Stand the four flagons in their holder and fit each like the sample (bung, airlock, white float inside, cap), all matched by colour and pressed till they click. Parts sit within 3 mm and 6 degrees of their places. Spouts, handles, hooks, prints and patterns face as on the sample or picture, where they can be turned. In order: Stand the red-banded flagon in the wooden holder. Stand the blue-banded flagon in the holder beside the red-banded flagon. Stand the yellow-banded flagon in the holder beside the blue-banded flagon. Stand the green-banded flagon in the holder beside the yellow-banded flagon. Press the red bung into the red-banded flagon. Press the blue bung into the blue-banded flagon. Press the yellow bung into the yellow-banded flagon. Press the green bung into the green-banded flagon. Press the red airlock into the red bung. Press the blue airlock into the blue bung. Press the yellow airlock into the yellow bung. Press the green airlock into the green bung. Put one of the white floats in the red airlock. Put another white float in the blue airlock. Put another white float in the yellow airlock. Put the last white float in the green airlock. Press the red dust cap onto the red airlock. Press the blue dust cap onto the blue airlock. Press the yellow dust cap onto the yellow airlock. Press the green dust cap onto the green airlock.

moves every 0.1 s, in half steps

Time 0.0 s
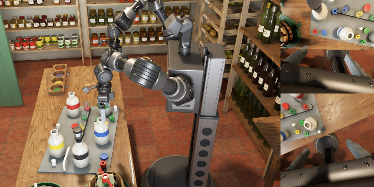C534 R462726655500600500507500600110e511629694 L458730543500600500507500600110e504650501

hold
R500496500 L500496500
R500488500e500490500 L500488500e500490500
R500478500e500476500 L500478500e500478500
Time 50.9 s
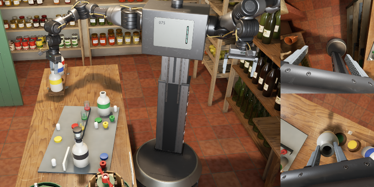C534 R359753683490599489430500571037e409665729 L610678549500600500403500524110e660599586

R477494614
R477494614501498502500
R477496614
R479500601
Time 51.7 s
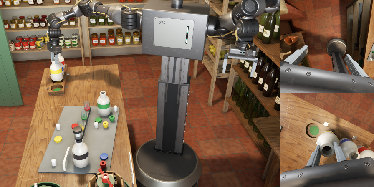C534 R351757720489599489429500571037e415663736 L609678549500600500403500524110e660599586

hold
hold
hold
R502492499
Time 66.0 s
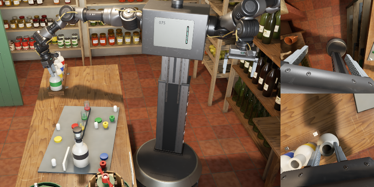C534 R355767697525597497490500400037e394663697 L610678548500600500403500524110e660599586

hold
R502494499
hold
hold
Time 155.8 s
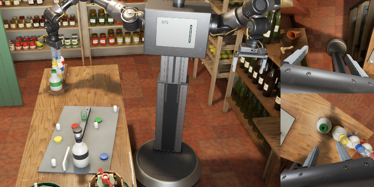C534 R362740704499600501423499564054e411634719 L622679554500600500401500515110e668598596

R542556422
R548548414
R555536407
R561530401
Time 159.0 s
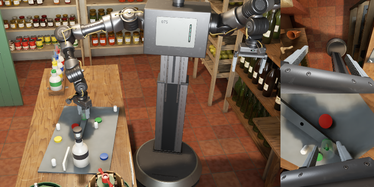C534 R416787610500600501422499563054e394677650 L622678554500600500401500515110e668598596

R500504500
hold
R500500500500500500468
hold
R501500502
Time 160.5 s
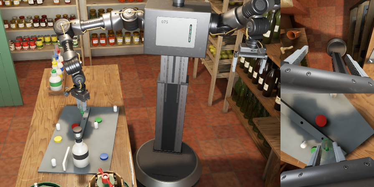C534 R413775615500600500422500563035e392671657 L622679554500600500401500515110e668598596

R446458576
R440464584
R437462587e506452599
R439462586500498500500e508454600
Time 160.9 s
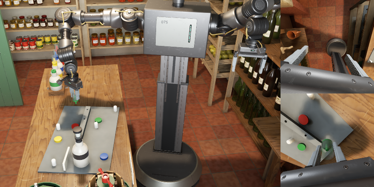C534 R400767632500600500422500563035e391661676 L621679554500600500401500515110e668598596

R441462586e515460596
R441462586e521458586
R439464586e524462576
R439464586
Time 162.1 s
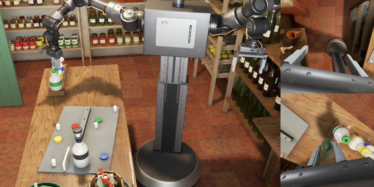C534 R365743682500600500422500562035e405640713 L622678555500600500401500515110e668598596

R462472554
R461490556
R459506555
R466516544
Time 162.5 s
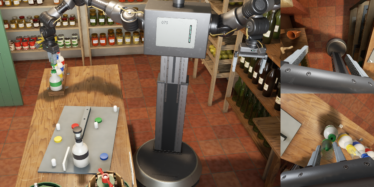C534 R357742694500600500422500562035e406638713 L622679555500600500401500515110e668598596

R478518530
R490512514
hold
hold
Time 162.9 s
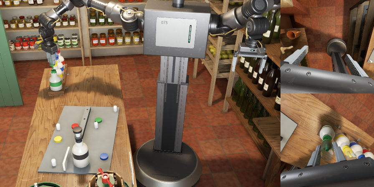C534 R354744696500600500422500562035e405640712 L621678555500600500401500515110e668598596

hold
hold
R501512502
R501522502500498500500
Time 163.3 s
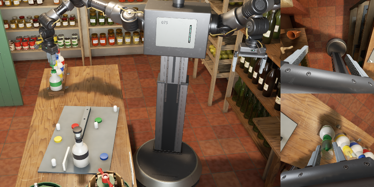C534 R355745697500600500422500562035e405640712 L622678555500600500401500515110e668598596

R502524499
R502520499
R502520499
R501522502
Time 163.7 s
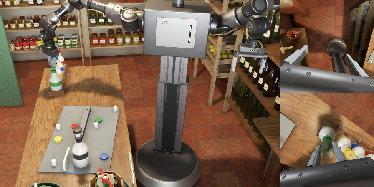C534 R355750697500600500421500562035e404643712 L622678555500600500401500515110e668598596

R500524500
R500524500
R500520500
R500518500
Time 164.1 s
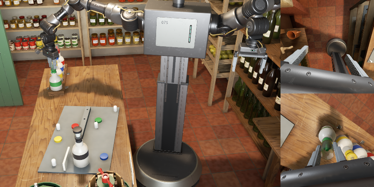C534 R355753697500600500421500562035e403645711 L622678554500600500401500515110e668598596

R500524500
R500532500
hold
hold
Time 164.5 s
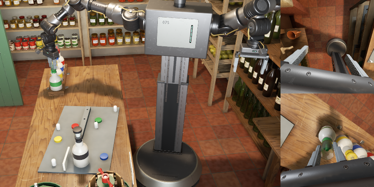C534 R355753697499600500421499562035e403646710 L623679554499600500401499515110e668598596

hold
hold
hold
R499518498
R499504498499500498515
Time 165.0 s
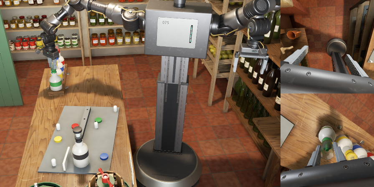C534 R355753697499600500421499562035e403646710 L623679554500600500401500515110e668598596

R499502498
hold
hold
R504490501
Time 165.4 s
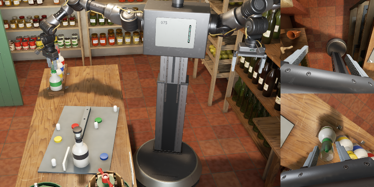C534 R354754697500600500421500562050e403646711 L621678555500600500401500515110e667598596

R503472501
R502452499
R513438494
R531436484500498500500
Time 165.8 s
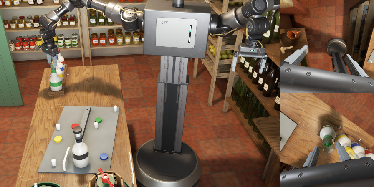C534 R356745696500600500421500562050e405640713 L621678555500600500401500515110e668598596

R557446469498494501500
R573464460497492503500
R556482472497494503500e522468518
R524496488e505462488
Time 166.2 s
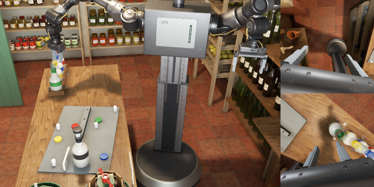C534 R368737690498600498419499558050e412632719 L622678555500600500401500515110e667598596

Re493456464
Re491456457
Re489458453
Re489462453
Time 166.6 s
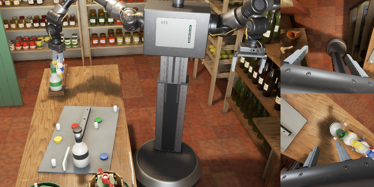C534 R368737690498600498419499558050e410623711 L621678555500600500401500515110e667598596

Re489466453
Re489470451
Re488474447
Re490478447
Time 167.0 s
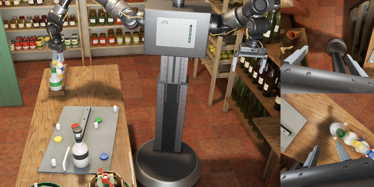C534 R368737690498600498419499558050e408617701 L622678555500600500401500515110e668598596

R500502500e489482445
Re487486445
Re487490445
Re487494445
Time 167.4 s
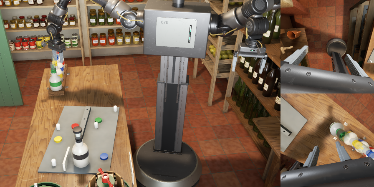C534 R368737689498600498419499558050e405614689 L622678554500600500401500515110e668598596

Re488498443
Re486502443
Re486506443
R501500502e487510445
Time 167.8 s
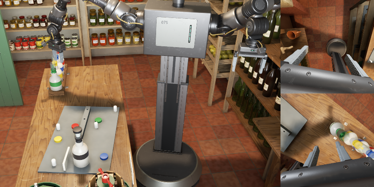C534 R368737689498600498419499558050e403614677 L622678554500600500401500515110e668598596

R501500502e488514447
Re488518447
Re488522449
Re489524451
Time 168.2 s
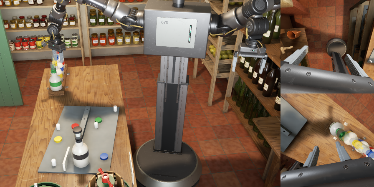C534 R368737689498600498419499558050e400617666 L622678555500600500401500515110e668598596

Re488528449
Re488532454
Re489534457
R508514498498500501489e490532469
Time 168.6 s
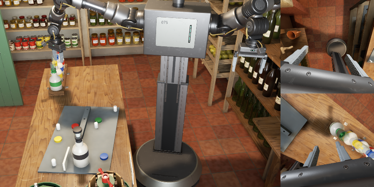C534 R368737689498600498419500558050e398623656 L622678554500600500401500515110e668598596

R522540491498498501500e491528490
R543558478496496501500
R563554466495492504500
R579546456493490504500
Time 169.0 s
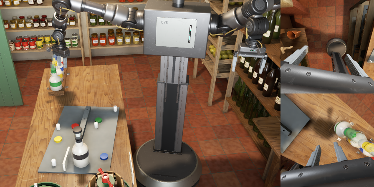C534 R374746686497600496417500556039e396628655 L621678555500600500401500515110e668598596

R589540451493486504500
R596538447493486504500e496514495
R598536446491484505500e493520504
R596536447489484504500e490528514
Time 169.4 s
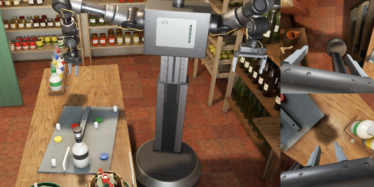C534 R395755675494599490412499547039e396630655 L622679554500600500401500515110e668598596

R596538445489484504500
R596538447489484504500
R598538446489484504500
R598538446489484504500
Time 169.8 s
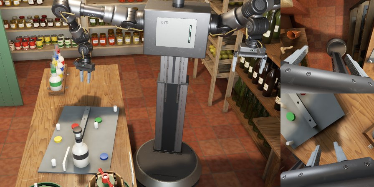C534 R414763664493598481407500537039e393640662 L622678555500600500401500515110e668598596

R600538443489484504500
R598538446490484503500
R598538444490484503500
R596536447490486501500
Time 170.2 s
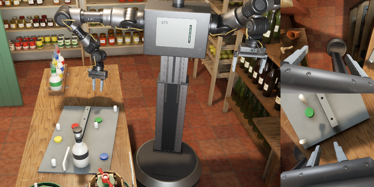C534 R432770654492596474404500527039e391660677 L622678554500600500401500515110e668598596

R598536446490488501500
R593534448492490500500e544642574
R584532455494492502500e555638567
R566528464496494501500e557614553
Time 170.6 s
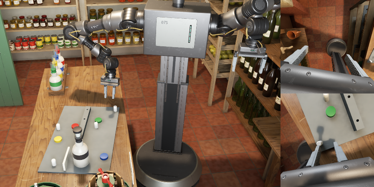C534 R454778642494594468402500518039e399689691 L622678555500600500401500515110e668598596

R547524475
R527518485498498501500
R510510493
R504504499
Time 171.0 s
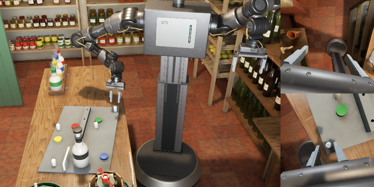C534 R460782638494594467401500517039e407701697 L622678555500600500401500515110e668598596

R500500500
hold
R500502500
R499522503
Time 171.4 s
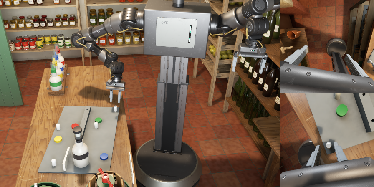C534 R460782638494594466401500517039e407702697 L622678555500600500401500515110e668598596

R499544503
R498548501
R500536500
R501520502
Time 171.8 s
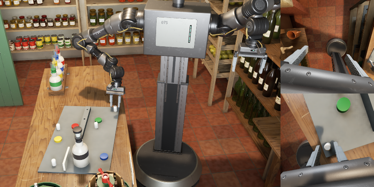C534 R460791638494594466401500517039e408704696 L621678554500600500401500515110e668598596

R501508502
hold
R500500500500498500476
hold
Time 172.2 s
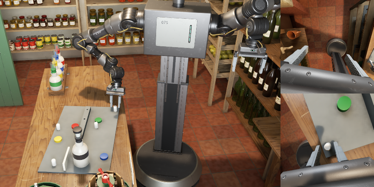C534 R460792639494594466401500516039e408705696 L622678555500600500401500515110e668598596

R500500500500500500500
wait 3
R500500500500500500494
hold
hold
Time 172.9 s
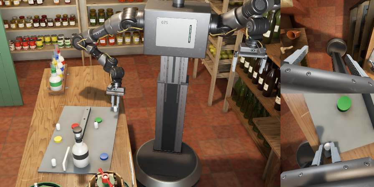C534 R460792639494594466401500516019e408705696 L622678555500600500401500515110e668598596

R494478506
R486458515500502500500
R465448536500508500500
R442452556500514500500
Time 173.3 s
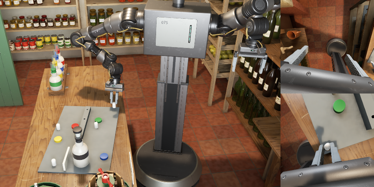C534 R457785642494594467402500519019e405698697 L622679554500600500401500515110e668598596

R425454568500518500500
R419456569500520500500
R414456567500522500500
R415456562501524502500
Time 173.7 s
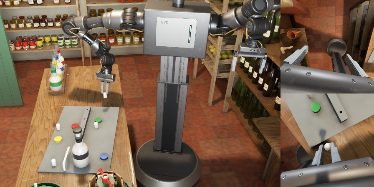C534 R441775656490594468405501532019e395675690 L621678555500600500401500515110e668598596

R415458562501526502500
R411456564501528502500e482430436
R408456562501530502500e489434445
R408456560501530502500e494440454
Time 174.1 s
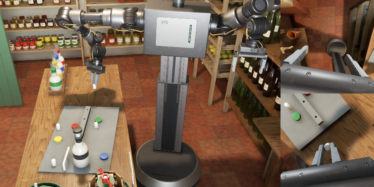C534 R423766669483594470413500549019e391659677 L622678554500600500401500515110e668598596

R410456562500530500500e498448454
R410456562500530500500e501450462
R410456562501532502500e503458470
R408456562501534502500e504458480
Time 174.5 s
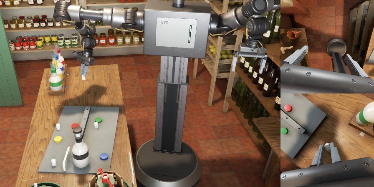C534 R406758680478594474424500565019e391648668 L622678554500600500401500515110e667598596

R413456563500534500500e505462488
R414456565500534500500e503470491
R412456567501534502500e503482489
R415456569501534502500e502488493
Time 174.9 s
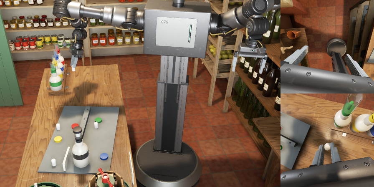C534 R388749693473594479441501581019e392642666 L622678555500600500401500515110e668598596

R417456570501534502500e503484503
R420456573500534500500e502488514
R424456578500534500500
R428456584501534502500
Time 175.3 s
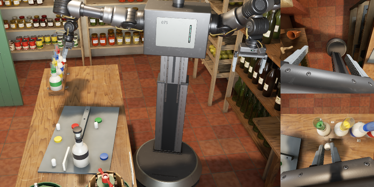C534 R370738710469594488465501594019e392640668 L622678554500600500401500515110e668598596

R432460584501532502500
R438466582501530502500
R454478561501522502500e504496539
R473492536501512502500e511464541
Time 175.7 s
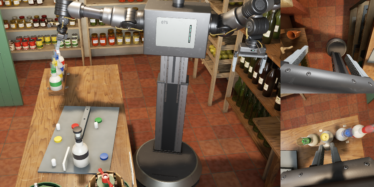C534 R357732725467594494484500599019e392643675 L621678555500600500401500515110e668598596

R486498523501508502500e515452539
R493496523502508499500e513464536
R493496523502506499500e513470534
R488498523500506500500e512476532
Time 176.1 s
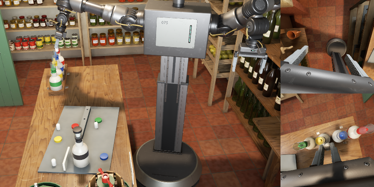C534 R355731730466594496489500599019e395636682 L622679555500600500401500515110e668598596

R486500521500506500500e513476536
R483498520500506500500e520468542
R488496521500506500500e529456554
R487496533500508500500e543452577
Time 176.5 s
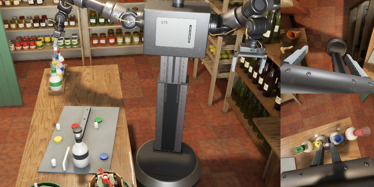C534 R352731734466594498493500600019e399629692 L621678555500600500401500515110e668598596

R486494548500512500500e547466590
R480494557500514500500e545484589
R477496562500514500500e540502580
R472498578502514499500e544520587
